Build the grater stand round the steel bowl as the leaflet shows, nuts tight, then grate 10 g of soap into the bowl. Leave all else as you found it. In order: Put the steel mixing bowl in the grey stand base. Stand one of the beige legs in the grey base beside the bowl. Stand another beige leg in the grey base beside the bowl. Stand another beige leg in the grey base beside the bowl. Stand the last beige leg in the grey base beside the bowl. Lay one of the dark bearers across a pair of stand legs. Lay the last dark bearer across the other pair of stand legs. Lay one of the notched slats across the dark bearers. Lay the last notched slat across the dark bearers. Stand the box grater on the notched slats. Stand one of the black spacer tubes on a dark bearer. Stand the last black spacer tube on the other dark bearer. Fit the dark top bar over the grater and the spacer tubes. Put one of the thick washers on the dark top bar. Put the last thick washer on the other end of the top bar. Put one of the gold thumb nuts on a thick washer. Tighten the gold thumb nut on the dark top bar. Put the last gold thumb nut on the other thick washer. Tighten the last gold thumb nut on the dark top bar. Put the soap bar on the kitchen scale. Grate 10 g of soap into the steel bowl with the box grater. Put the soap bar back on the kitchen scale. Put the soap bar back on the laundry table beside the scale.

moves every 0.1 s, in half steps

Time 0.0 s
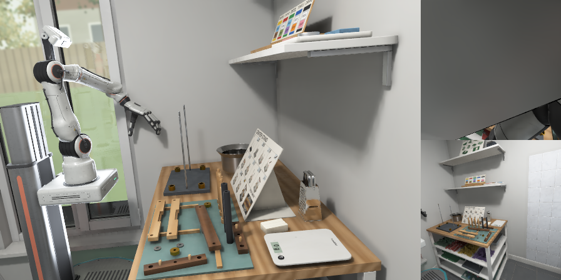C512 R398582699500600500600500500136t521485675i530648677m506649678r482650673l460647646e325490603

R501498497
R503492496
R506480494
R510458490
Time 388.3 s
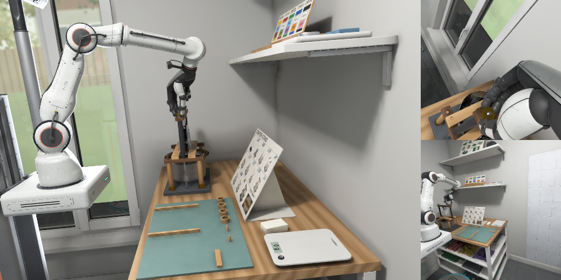C512 R463545599500600499442500581019t521547677i534586678m509588678r486557592l470556583e390466541

Rr500500496l501501496
Rr500500496l501501496
Rr500500496
Rr500501496l500501497
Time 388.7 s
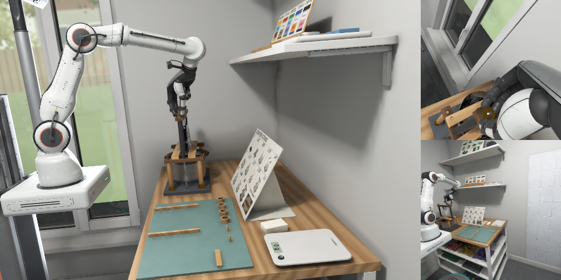C512 R463545599500600499442500581018t521547677i534586678m508587678r486557586l470557577e390466541

Rt502525491r500501496l500501497
hold
Rr499501496l500501497
R496496497500508500500
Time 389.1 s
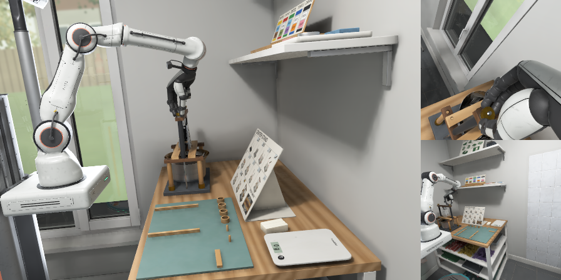C512 R463545599500600499442500582018t521547676i534586678m508587678r486558581l469558573e390466541

R498496497500516500500
R498496497499524498500r500502499l500501499
R496496497499530498500t503525492i497488496
R497496499502534499500r500502499
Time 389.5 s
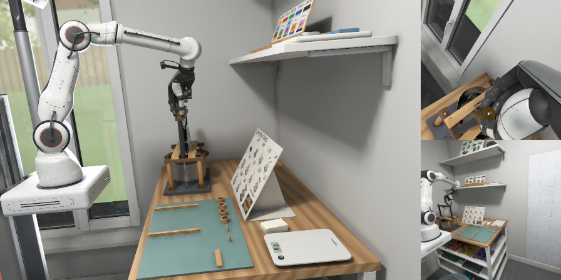C512 R463545599499600499459501591018t519547676i534585678m508587678r486560580l469559572e386464539

R499496498502534499500t505525492
R499496498501534497500
R499496498501534497500
R499496498501534497500t507529490i497487495m500486494
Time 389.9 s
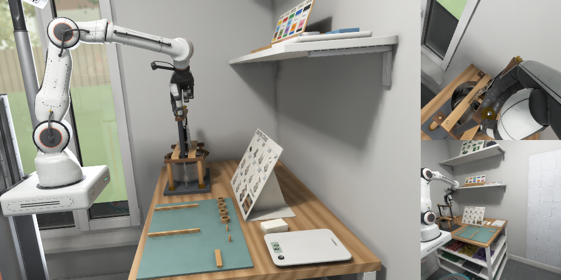C512 R462545599499600499484501599018t519547676i534586678m508587678r486561580l469560572e378461536

R499496498501534497500t507532488i497485494m500484493
R499496498501534497500t508535486i497483494m499483492
R499496498502534499500
R499496498500534500500
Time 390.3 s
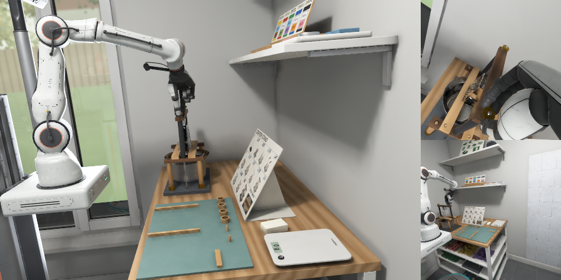C512 R462545599499600499509501600017t519548676i534585678m508587677r486561580l469560572e370460533

R500496500499534498500m500483493
R500496500501534497500
R499496498501536497500
R501496497499536498500
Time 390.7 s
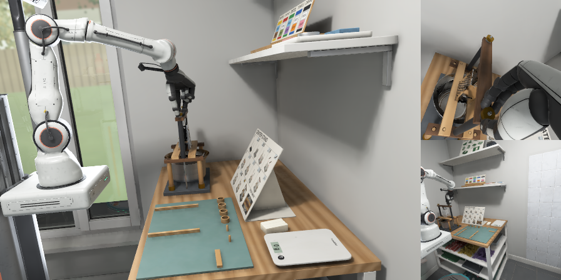C512 R462545599499600499532501595017t518548676i535585678m509587678r486561580l469560572e362458531

R502496499499534498500
R502496499499534498500t510535487
R501496497499534498500
R501496497499534498500
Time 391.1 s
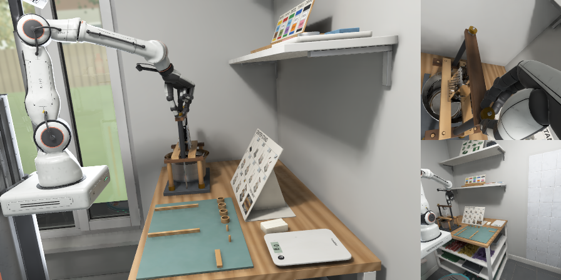C512 R462545599499600499557501582017t519548676i535585678m509587678r486561580l469560572e356458529

R501496497499534498500
R501498497499536498500
R501498497499536498500t511535486i496483494
R501498497499534498500
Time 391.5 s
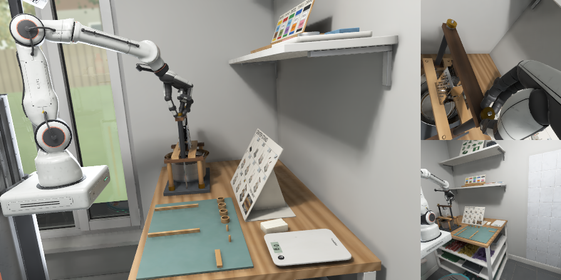C512 R462545599500600499576501565017t518548676i535585678m509587678r486561580l469560572e352458526

R501498497500534500500
R501498497500536500500
R501498497497536499500t512536486
R501498497497534499500
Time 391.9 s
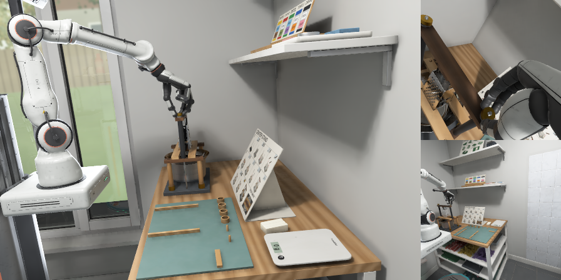C512 R462545600500600499590500544017t518548676i535584678m509587678r486561580l469560572e350458525

R501498497500536500500
R500498496500536500500
R501498497498536501500t513536485
R501498497498536501500
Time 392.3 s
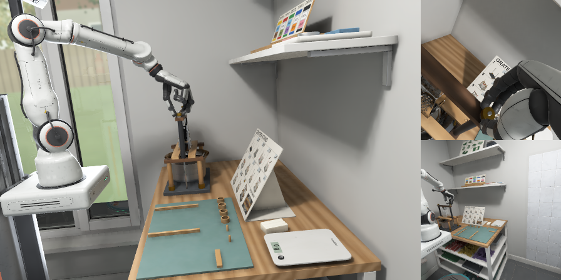C512 R462545600500600500598500519017t520547676i535585678m509586678r486561580l469560572e351458525

R500498496498536501500
R501498497498534501500
R501496497497532499500t510536486i495481493
R501496497499522498500
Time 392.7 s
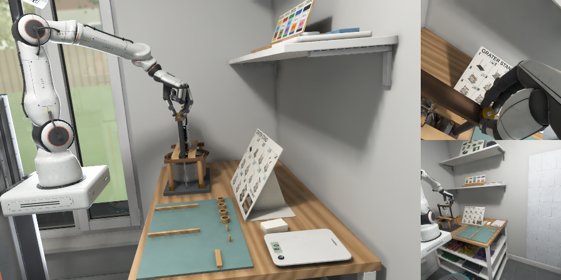C512 R462545600501600499600499496017t520547676i534585678m509586678r486561580l469560572e354458527

hold
hold
R500498496499512503500
R500498496499524503500
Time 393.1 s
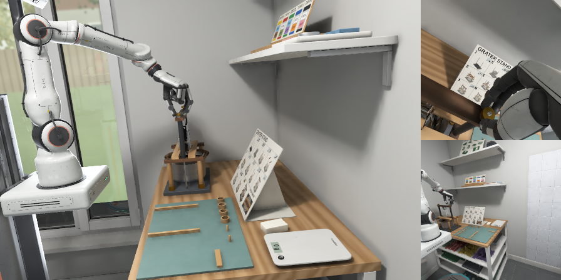C512 R462545600500600500599500490017t519547676i534585678m509586678r486561580l469560572e355458528

R500498496498534501500
R500498496500544500500t514536486
R500498496500548500500
R500498496498544501500
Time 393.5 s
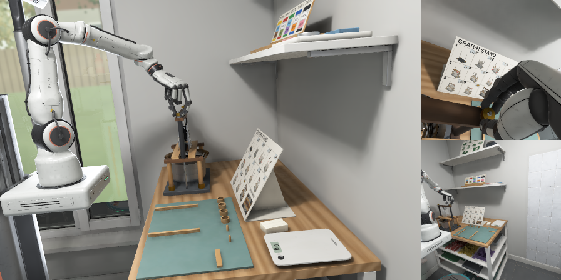C512 R462545600501600500592499461017t519547676i534585678m509586678r486561580l469560572e360458533

R500498496499530503500
hold
Rt515537485
hold
Rt512528490i497487495m499487494
Rt504510498i499495499m500495499
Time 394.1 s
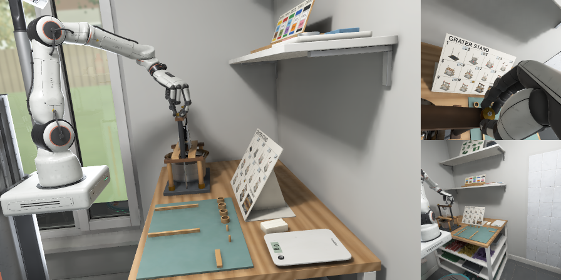C512 R463545600500600500589500454017t519547676i534584678m508587678r486561580l469560572e362459536

R499496494t500499500i500501500m500501500
Rt500499500
Rt501499500i499502500m500502500
Rt501499500i499502500m500502500
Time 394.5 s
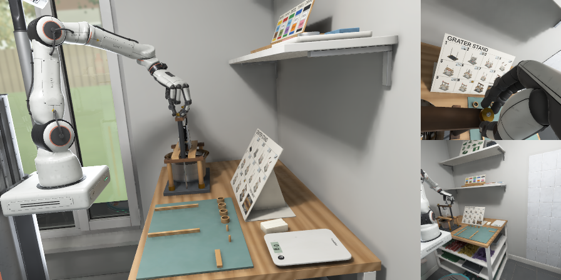C512 R463544600500600500588500453023t518543677i534587678m509589678r486561580l469560572e362459536

Rt501495500i500505500m500505500r500499502l500499502
Rt502491499i500510499m500508499r500496505
Rt502494500i500508500m500506500r500497509l501497507
Ri500504500r500499506l501499504
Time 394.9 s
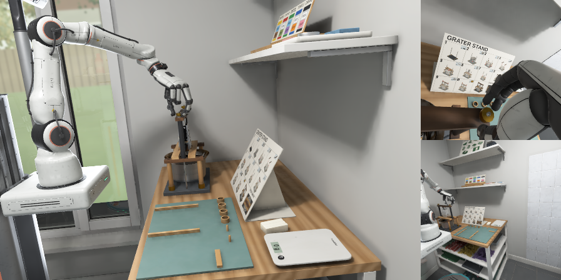C512 R463544600500600500588500453039t520536677i534597678m509596678r486557587l469557577e363459536

Rt501501500r500500504l501498507
Rr500500503l501499506
Rr500500503
Rr500500503
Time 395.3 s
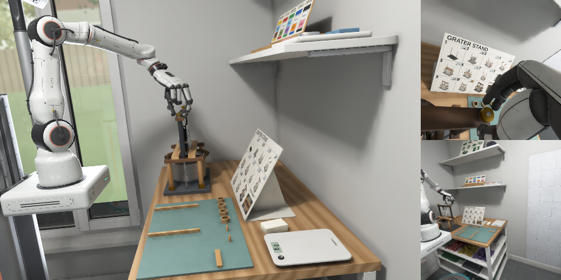C512 R463544600500600500588500453039t521537677i534597678m509596678r486557591l470556584e363459536

R498496497r500500503l500500501
R498488497
R499480498
R499466498
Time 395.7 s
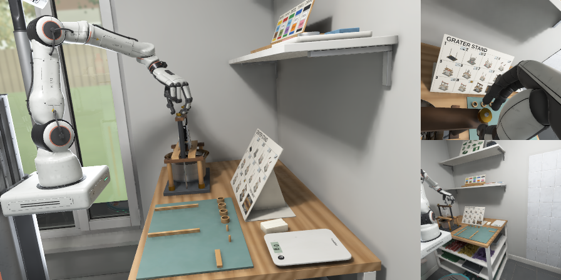C512 R462541600500600500588500453039t521537677i534597678m509596678r486557594l470556584e362459536

R499456498
R498462497
R499474498
R499488498
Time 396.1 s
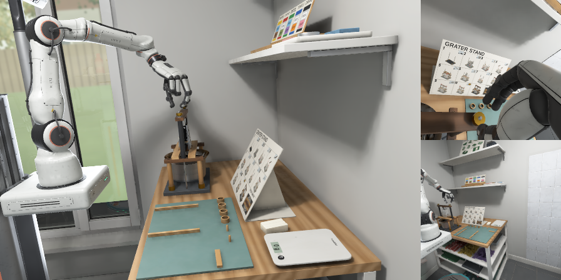C512 R462534600500600500588500453039t521537677i534597678m509596678r486557594l470556584e361459535

hold
hold
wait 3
R501498497
hold
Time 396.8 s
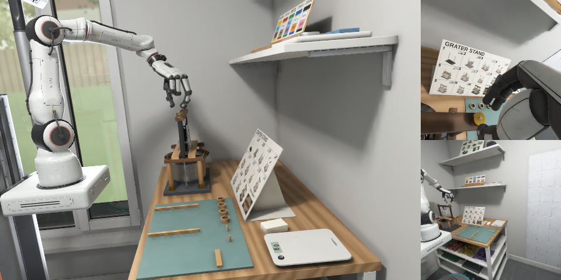C512 R463534600500600500588500453039t521537677i534597678m509596678r486557594l470556584e362459535

hold
hold
R507500484499498503500t501497500i499502500m500503500
R517504470500496504500
R533510449502492508500t500495500i500505500m500505500
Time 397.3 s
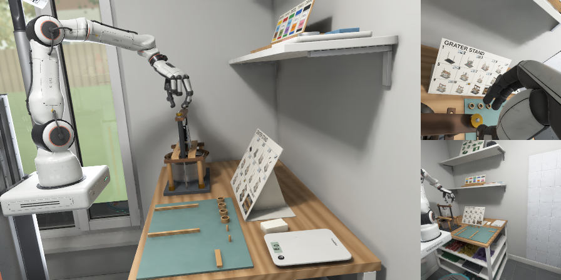C512 R464535597498600499589502454043t521535677i533598678m509599678r486557594l470556584e362459534

R546516431503490510500t500498500i500502500m500502500
R555522419503488510500t500494500i500506500m500505500
R558528415505486509500t500498500i500502500m500502500
R560534414505486509500t500493500i500506500m500506500
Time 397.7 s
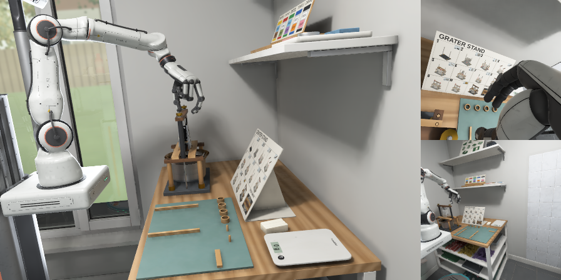C512 R475540581489599502592511463053t521529677i533604678m509604678r486557594l470556584e363459533

R558538415504488507500t500498500i500501500m500502499
R557542418505488504500t500493500i500506500m500506499
R557544418504488503500t500498500i500502500m500502500
R557546418504488503500t500494500i500507500m500506500
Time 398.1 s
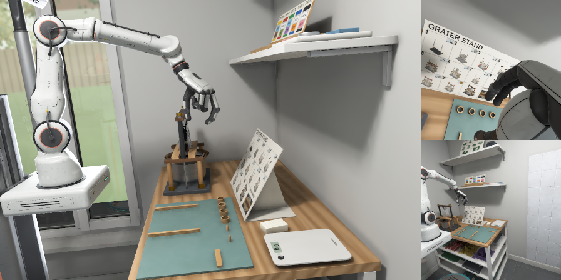C512 R487549563482598504594518472064t521524677i534609678m509609678r486557594l470556584e369459533

R555546421504488500500t500498500i500502500m500502500
R554548420504488500500t500493500i500507500m500507500
R554550420504488500500t500498500i500502500m500502500
R554552420505488497500t500494500i500506500m500506500
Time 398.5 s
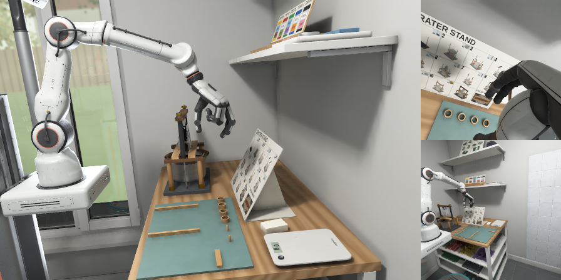C512 R499560547479598506596521483075t521519677i534615678m509615678r486557594l470556584e380462531

R551552423504490495500t501498500i500502500m500502500
R548554423504490495500t501493500i500506500m500507500
R549556424504490495500t500498500i500502500m500502500
R548558423504490495500t500494500i500506500m500506500
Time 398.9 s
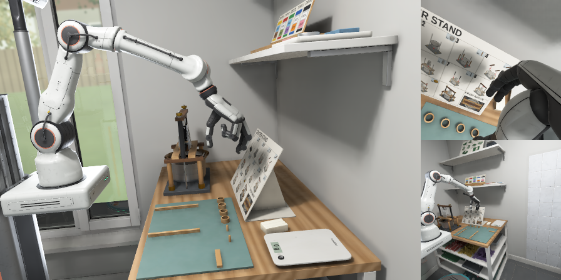C512 R510572530480598508597521492085t521513677i534620678m509620678r486557594l470556584e393466527

R548556425503490494500
R549560427503490494500t500496500
R550562429505490493500
R551566432505490493500
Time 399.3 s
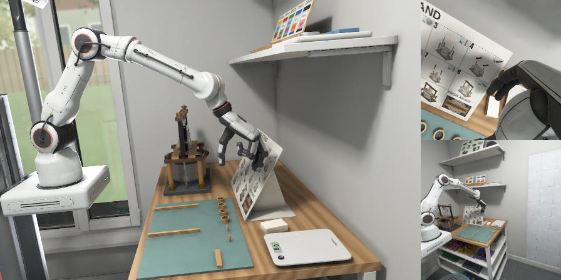C512 R519583516481598509598519499093t521509677i534624678m509624678r486557594l470556584e406475519

R551568439504488491500
R552574450505486488500
R555578460507486487500
R556580469507486487500
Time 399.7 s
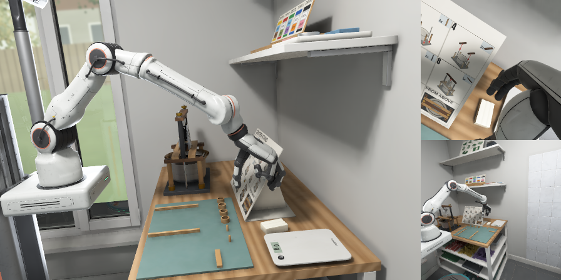C512 R533601503486598512599513512094t521509677i534624678m509624678r486557594l470556584e420488511

R555584476506486485500
R548584483506486485500
R537578488506486485500
R522562495505490488500
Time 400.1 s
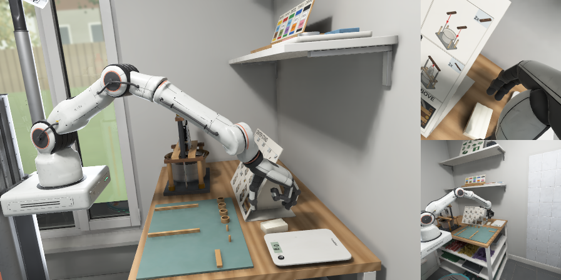C512 R543619498492599515597504523094t521509677i534624678m509624678r486557594l470556584e431506504

R509540500
R501516502
R499504503
hold
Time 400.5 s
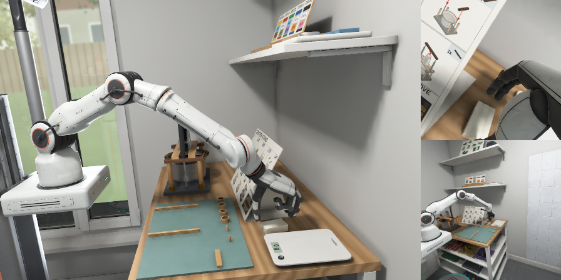C512 R545625498495599516597501525094t521509677i534624678m509624678r486557594l470556584e432510503

hold
hold
hold
R497498504
hold
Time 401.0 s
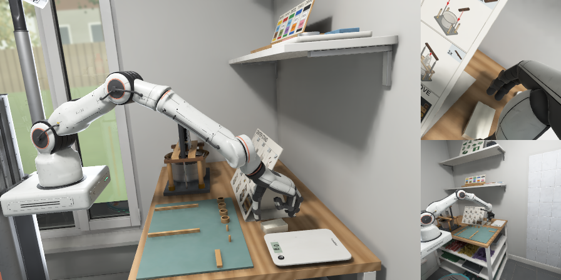C512 R545625499495599516597501525094t521509677i534624678m509624678r486557594l470556584e432510503

R497498504
hold
hold
hold
R497510499t500502500i500499500m500499500
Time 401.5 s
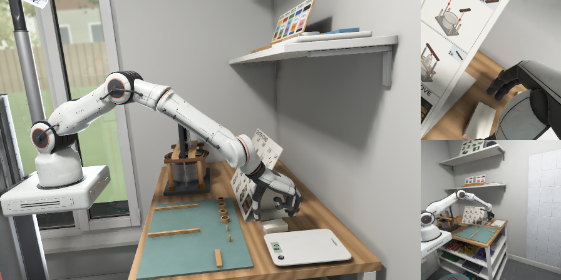C512 R545625499495599516597501525094t521509677i534624678m509624678r486557594l470556584e432509503

R497524499t500508500i500496500m500496500r500500498l501500499
R497536502t500503500i500499500m500499500r499500500l501500500
R498540501t500499500m500499500r500500501
R498536501i500501500l500500501
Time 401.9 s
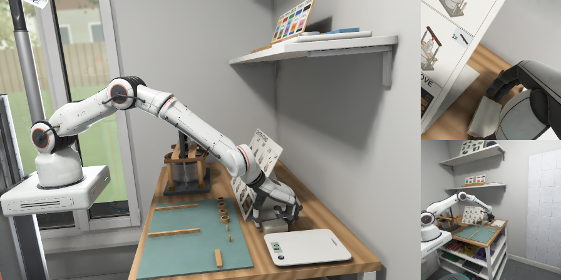C512 R545633499494599516597501525089t521512677i534622678m509622678r486557594l470556584e434514503

R499526498
R497514499
Rm500501501
hold
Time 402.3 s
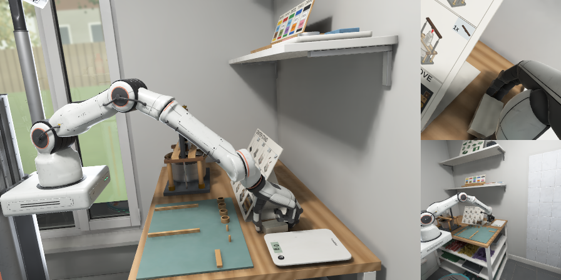C512 R545635499496599516597500525089t521511677i534622678m509621677r486557594l470556585e435516502

Rt500502500i500497500m500498501
Rt500504500i500495500m500495501
Rt500504500i500495500
Rt500504500i500495500m499495500
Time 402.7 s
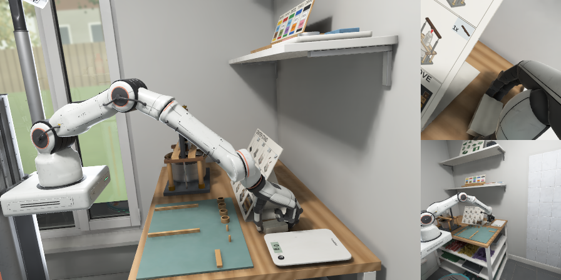C512 R545635499496599516597500525083t521514677i534617678m510620678r486557594l470556585e435516502

Rt500504500i500495500m499495500
Rt500504500i500495500m499495500
Rt500499500i500500499
Ri500501500m500495500
hold
Rm500495500
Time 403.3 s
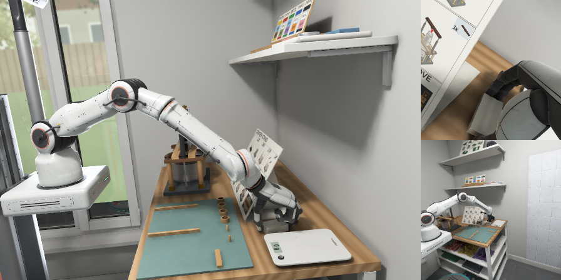C512 R545635499496599516597500525080t521515677i534616678m510616678r486557594l470556585e435516502

Rm499495500
hold
Rm499500500
Rt501514499i499493499m500494499r500500498l500500498
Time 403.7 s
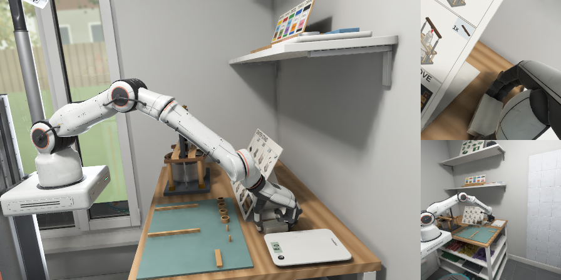C512 R545635499496599516597500525079t521515677i534615678m509615677r486557594l470556585e435516502

Rt502528497i499487499m500488498r500500496l501500496
Rt502537494i499482498m499482497r500500496
Rt502535494r500500496l501501496
Rt502536493i498479497m499479496r500500496l501501496
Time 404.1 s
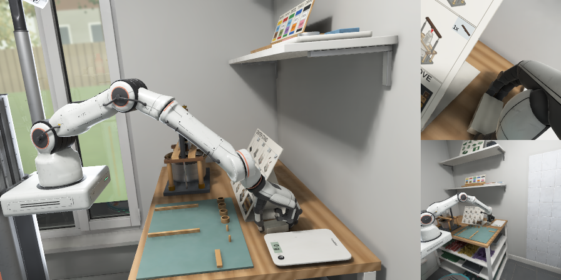C512 R545635499496599516597500525074t521519677i534614678m509614677r486557588l470556580e435516502

Rt503536493r500500496
Rm499480496r499501496l500501497
Rr499501496l500501497
R494502501
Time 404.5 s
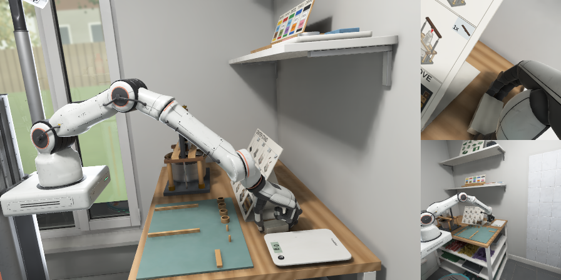C512 R545635499496599516597500525074t521519677i534614678m509614677r486558583l470558575e435516502

R496490500r500501497l500501497
R497474499
R503454489501502502500
R508444473500506500500r499502498l500501499
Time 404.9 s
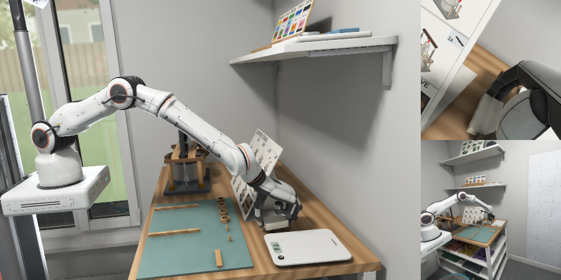C512 R546629497495599516597501524074t521518677i533613678m509613677r486559581l469559573e434513502

R518454442500510500500
R527470416500514500500
R528488399498518501500
R527496400498518501500
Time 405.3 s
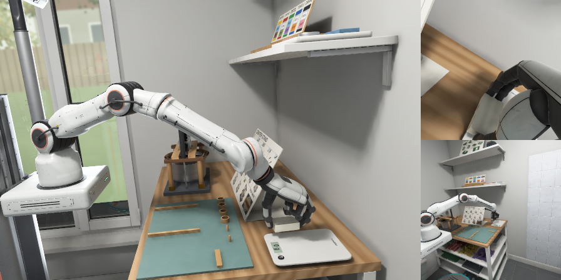C512 R551624479496599516599502513074t521518677i533613678m509613677r485560580l469560572e433518497

R523504407499518498500
R520512420498516497500
R511520455496510497500
R505524488
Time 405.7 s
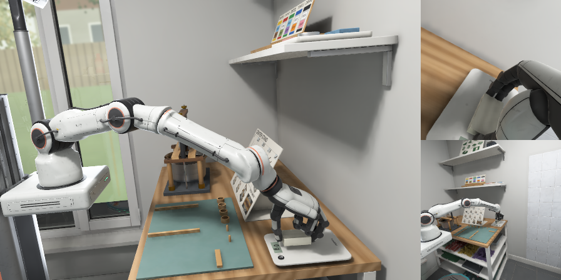C512 R555628465498599516600501503074t521518677i533613678m509613677r485560580l469560572e434530491

R499516503
hold
hold
hold
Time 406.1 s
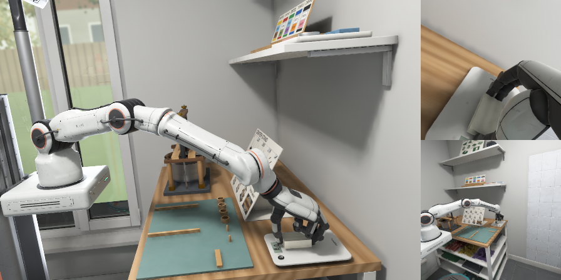C512 R555629465499599515600501503074t521518677i533613678m509613677r485560580l469560572e435531491

hold
hold
R498500501
R498502501
R499504503500498500500
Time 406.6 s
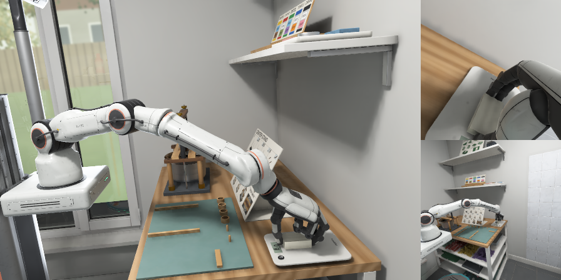C512 R555630465499599515600501503074t521518677i533613678m509613677r485560580l469560572e435531491

R499504503t501528495i499485498m500486497r500501499
Rt500510499i500495499m500495499
Rt500499500i500501500m500501500r500499500
Ri500502500r500499500
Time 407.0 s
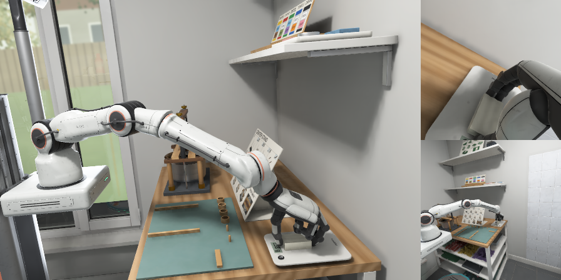C512 R555631465499599515600501504076t521516677i534614678m509614677r486560579l469560572e435532491

Rt500499500i500502500m500502500
Rt500499500i500503500m500503500
Rt500498500i500503500m500504500
Ri500502500m500504500
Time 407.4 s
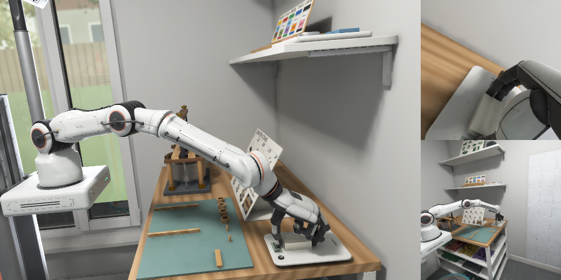C512 R555631465499599515600501504081t521514677i534617678m509617677r486559580l469560572e435532491

Rt500496500i500503500m500505501r500500502l500499502
Rt500496500i500504500m500507501r500499505
Rm500508501l501497507
Rt500499500r500498509l502496506
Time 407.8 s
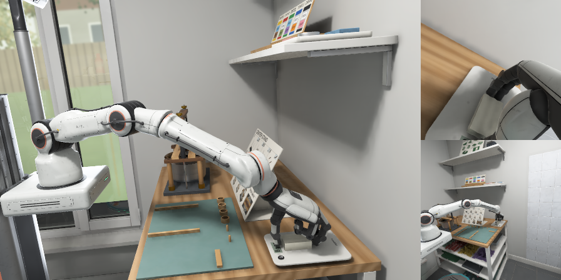C512 R555631465499599515600501504091t521510677i534621678m509623678r486558584l469558576e435532491

Rr500499507l501498507
R498494501r500499506l501500505
R498490501t500501500l501500503
R498486501m500499500r500500502l500500502
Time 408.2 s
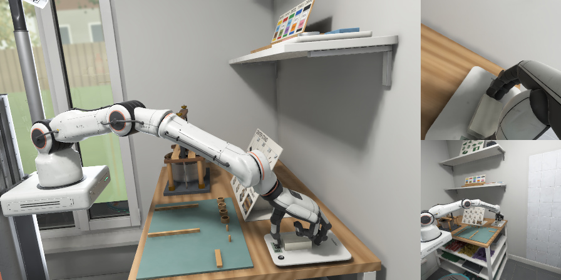C512 R555630465499599515600501504093t521510677i534622678m509627678r486557592l470555583e435532491

R497484502m500496500l500500501
Rr500500501
hold
hold
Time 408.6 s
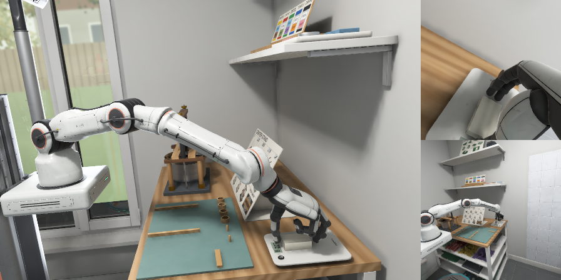C512 R555628465499599515600501504090t521511677i534622678m509623678r486557593l470555584e435531491

hold
hold
R498484501
R498470501
